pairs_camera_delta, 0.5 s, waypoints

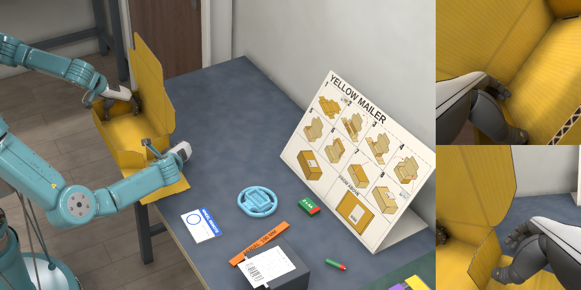R -147 20 1761, -47 3 88, 81 -38 44, 51, tips 15 14 124, 21 80 125, 4 80 126. L -306 -98 1916, -3 64 77, -94 23 -23, 70, tips 15 -3 124, 21 -87 125, 4 -89 125. Base. Camera 1214, 0 -75 -66

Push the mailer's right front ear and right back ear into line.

R: position x=+15 y=+14 z=-26 rotation rx=-7.2 ry=+7.6 rz=-1.0 grip=+1 thumb thumb_x=+0 thumb_y=+0 thumb_z=+0 index index_x=+0 index_y=+0 index_z=+0 middle middle_x=+0 middle_y=+0 middle_z=+0 | L: position x=-3 y=+9 z=+11 rotation rx=+0.0 ry=-1.0 rz=+1.0 grip=-1 thumb thumb_x=+1 thumb_y=-4 thumb_z=+1 index index_x=+2 index_y=-9 index_z=+0 middle middle_x=+0 middle_y=+0 middle_z=+0 | base forward=+0 left=+0 turn_left=+0.0
